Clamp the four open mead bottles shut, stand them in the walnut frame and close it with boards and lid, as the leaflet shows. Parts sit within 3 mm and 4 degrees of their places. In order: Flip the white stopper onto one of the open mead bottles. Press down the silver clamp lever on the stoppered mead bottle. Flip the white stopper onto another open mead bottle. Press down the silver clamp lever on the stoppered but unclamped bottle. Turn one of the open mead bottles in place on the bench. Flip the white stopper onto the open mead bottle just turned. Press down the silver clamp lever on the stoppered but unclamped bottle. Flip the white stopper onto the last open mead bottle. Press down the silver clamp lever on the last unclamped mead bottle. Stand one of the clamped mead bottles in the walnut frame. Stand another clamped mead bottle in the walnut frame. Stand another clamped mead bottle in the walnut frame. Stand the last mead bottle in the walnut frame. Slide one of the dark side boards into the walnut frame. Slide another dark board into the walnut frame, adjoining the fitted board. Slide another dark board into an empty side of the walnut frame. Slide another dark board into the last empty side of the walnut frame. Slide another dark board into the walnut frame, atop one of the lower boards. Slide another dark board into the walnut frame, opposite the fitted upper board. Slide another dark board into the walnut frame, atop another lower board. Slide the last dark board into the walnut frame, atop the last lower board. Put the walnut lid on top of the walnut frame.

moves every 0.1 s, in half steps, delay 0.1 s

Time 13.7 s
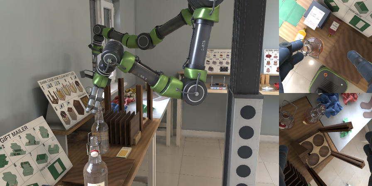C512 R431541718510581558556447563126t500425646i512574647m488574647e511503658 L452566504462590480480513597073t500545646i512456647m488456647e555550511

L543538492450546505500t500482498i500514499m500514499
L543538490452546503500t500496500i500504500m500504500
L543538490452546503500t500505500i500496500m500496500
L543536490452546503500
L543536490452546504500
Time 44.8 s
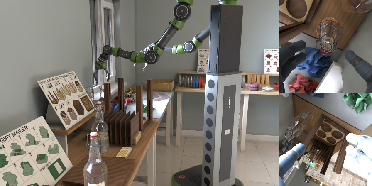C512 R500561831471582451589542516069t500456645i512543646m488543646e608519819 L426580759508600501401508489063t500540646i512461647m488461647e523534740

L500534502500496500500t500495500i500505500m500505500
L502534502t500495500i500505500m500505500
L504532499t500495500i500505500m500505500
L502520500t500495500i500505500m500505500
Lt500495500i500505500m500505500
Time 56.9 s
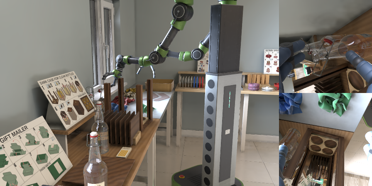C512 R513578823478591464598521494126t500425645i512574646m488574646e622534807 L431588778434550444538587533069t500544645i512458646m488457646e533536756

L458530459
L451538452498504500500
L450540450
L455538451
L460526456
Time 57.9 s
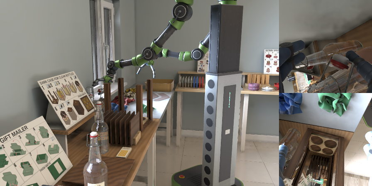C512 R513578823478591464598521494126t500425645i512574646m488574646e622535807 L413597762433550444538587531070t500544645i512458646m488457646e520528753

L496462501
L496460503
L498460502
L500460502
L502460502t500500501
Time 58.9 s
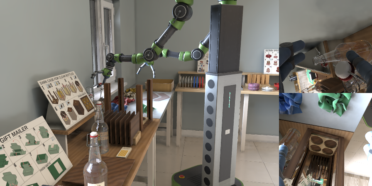C512 R513578823479591464598521494126t500425645i512574646m488574646e622535807 L413581762433550445539587531070t500545646i512458646m488457646e522530752

L518468489
L520472488t500499499
L520478488
L518482489
L516482489
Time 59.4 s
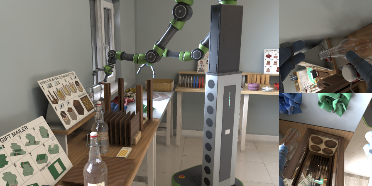C512 R513578823479591464598521494126t500425645i512574646m488574646e622534807 L416576760433550445539587531069t500544645i512458646m488457646e526533750

L517482491
L511478494t500501500
L508474497
L507468493500498500500
L512464486500494500500
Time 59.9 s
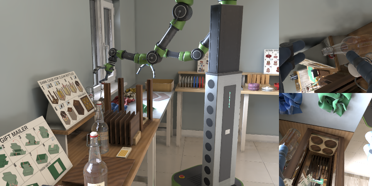C512 R513578823479591464598521494126t500425645i512574646m488574646e622534807 L418571759433550445538587532070t500544645i512458646m488457646e528535749

L525472471500480500500t500500501
L538482461500468500500
L546496453500460500500
L546506451500456500500
L538526453498456500500
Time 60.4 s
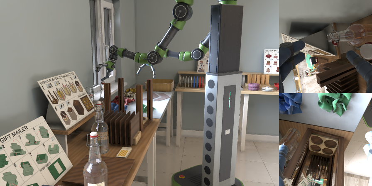C512 R513578823478591464598521494126t500425645i512574646m488574646e622534807 L424568751445550433532586539070t500545646i512458646m488457646e528535748

L529544456498462500500t500500499
L517556469500474500500
L511558482500486500500
L505552495
L504548499
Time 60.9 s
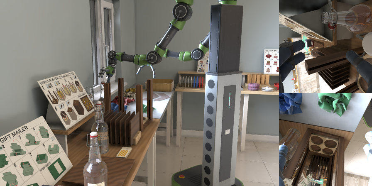C512 R513578823478591464598521494126t500425645i512574646m488574646e622534807 L429580744462550422522587544070t500544645i512458646m488457646e527535747

L504542499
L504536499
L504532499t500501501
L504530499
L504528499
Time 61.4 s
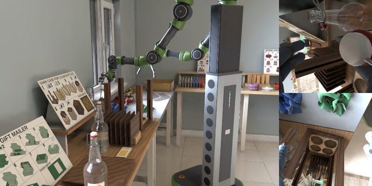C512 R513578823478591464598521494126t500425645i512574646m488574646e622534807 L429587744461550422522587544066t500541645i512458646m488457646e527535747

L504526497t500506500
L501526496t500509500
L501528496t500512500
L503530495t500515501
L503532493t500518501
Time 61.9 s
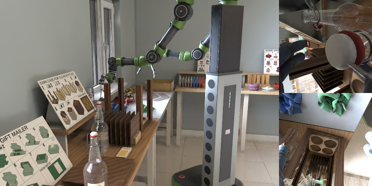C512 R514578823478591464598521494126t500425645i512574646m488574646e621534807 L429591745461550423522586545059t500533644i512458646m488457646e526534748

L503530493t500521501
L503528493t500525500
L503528493t500527500
L503528493t500529500
Lt500532499
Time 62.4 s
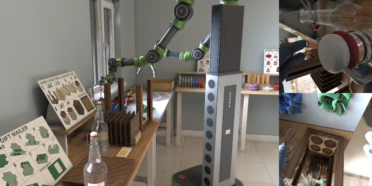C512 R514578823478591464598521494126t500425645i512574646m488574646e621534807 L429593744461551423522586546058t500533645i512458646m488457646e525533748

L503524495t500534498
Lt500530497
Lt500500499
Lt500488501
Lt500484502
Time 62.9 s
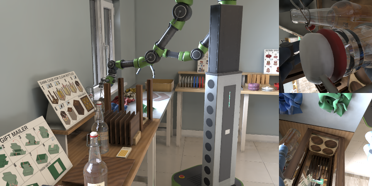C512 R513578823479591464598521494126t500425645i512574646m488574646e622535807 L429597744462550422523587544083t500557644i512458646m488457646e526534748

Lt500486501
hold
L502496500t500496500
L509492506
L519486515
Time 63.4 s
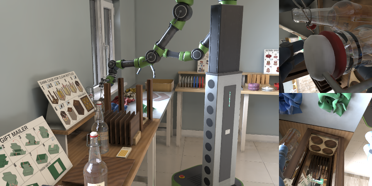C512 R513578823479591464598521494126t500425645i512574646m488574646e622534807 L429596744461550422523587544070t500544645i512458646m488457646e526534748

L527482526
L531482535
L535482549
L541480560
L539466562
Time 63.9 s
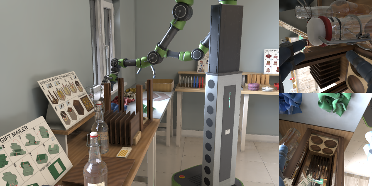C512 R513578823478591464598521494126t500425645i512574646m488574646e622534807 L436592753461550422523587544070t500544645i512458646m488457646e530536750

L537450558
L530444545
L524448532
L515466518
hold
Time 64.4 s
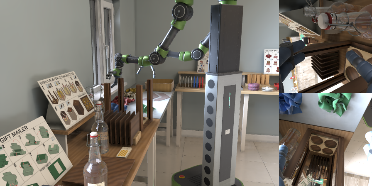C512 R513578823478591464598521494126t500425645i512574646m488574646e622534807 L441583763461550423523587544070t500544645i512458646m488457646e533537753

hold
hold
L498490486502504498500
L490480469503510495500
L482466446507518493500
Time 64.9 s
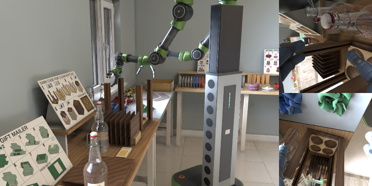C512 R513578823479591464598521494126t500425645i512574646m488574646e622534807 L441581762461550423524586544070t500544645i512458646m488457646e533537753

L473460428509526492500
L463468417509536492500
L456486414507544495500
L458508422502552500500
L461528430499556506500
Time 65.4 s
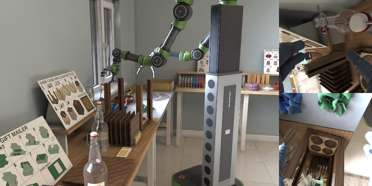C512 R513578823478591464598521494126t500425645i512574646m488574646e622534807 L432576745444557440541582540070t500544645i512458646m488457646e537541742

L467544443496558511500
L471550450495554515500
L473544462494538513500
L473534474495522509500
L481518487
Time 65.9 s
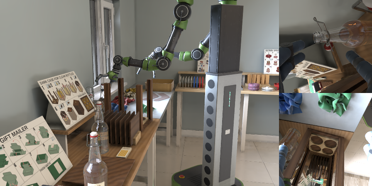C512 R513578823478591464598521494126t500425645i512574646m488574646e622534807 L424585735423551461545586523070t500544645i512458646m488457646e544545735

L491508494
hold
hold
hold
L501504482
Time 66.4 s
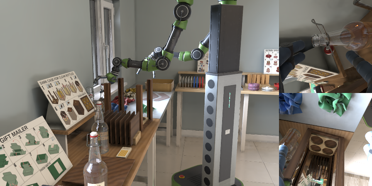C512 R513578823478591464598521494126t500425645i512574646m488574646e622534807 L422587734422550463545587521070t500544645i512458646m488457646e543545734

L493514463
L485524440500498502500
L479530429500496502500
L472534432
L462536444
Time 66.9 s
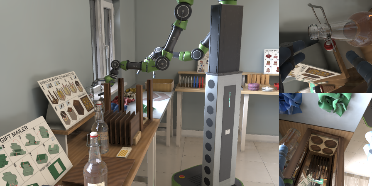C512 R513578823478591464598521494126t500425645i512574646m488574646e622534807 L418593722422549462544587522070t500544645i512458646m488457646e540544731

L456532461
L452524472
L454512480
L458502481
L473488485
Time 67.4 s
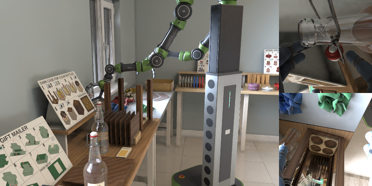C512 R513578823478591464598521494126t500425645i512574646m488574646e622534807 L408598716422549461544587522070t500544645i512458646m488457646e531539730

L490474488
L500466490
L505462491
L506464491
L506462491
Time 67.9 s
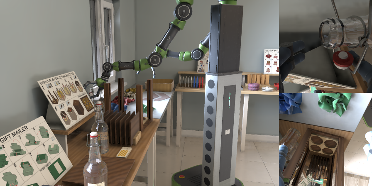C512 R513578823478591464598521494126t500425645i512574646m488574646e622534807 L406592714422549462544587522070t500544645i512458646m488457646e528537729

L505462493
L503462495
L502462500
L502462502
L501462504
